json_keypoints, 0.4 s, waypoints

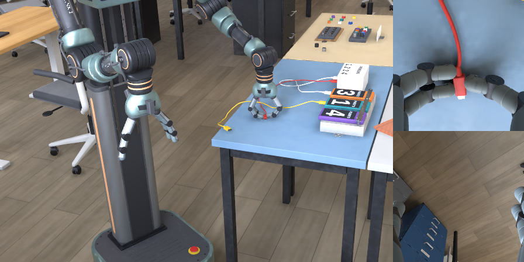R 544 -238 233, 0 0 -100, 0 100 0, 126, tips 0 -75 146, 12 74 147, -12 74 147. L 267 406 -1, 0 0 -100, 77 64 0, 8, tips 0 15 129, 12 -10 130, -12 -10 130. Base. Camera 1574 -771 839, -74 49 -45, 58 81 -7
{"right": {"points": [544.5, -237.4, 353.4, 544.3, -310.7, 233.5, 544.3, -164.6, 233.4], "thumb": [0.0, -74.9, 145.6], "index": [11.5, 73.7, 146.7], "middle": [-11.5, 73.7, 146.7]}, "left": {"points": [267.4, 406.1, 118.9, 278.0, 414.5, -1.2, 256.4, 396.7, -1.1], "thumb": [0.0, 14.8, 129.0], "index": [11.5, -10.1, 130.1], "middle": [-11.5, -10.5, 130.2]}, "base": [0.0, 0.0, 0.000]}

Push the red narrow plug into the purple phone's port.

{"right": {"points": [544.7, -237.0, 353.6, 544.4, -310.2, 233.7, 544.4, -164.1, 233.6], "index": [11.5, 73.6, 146.8], "middle": [-11.5, 73.6, 146.7]}, "left": {"points": [267.5, 407.3, 130.2, 274.7, 413.2, 10.1, 259.7, 400.0, 10.2], "thumb": [0.0, -2.6, 118.7], "index": [11.5, 3.0, 122.6], "middle": [-11.5, 4.1, 122.0]}, "base": [0.1, 0.0, 0.000]}
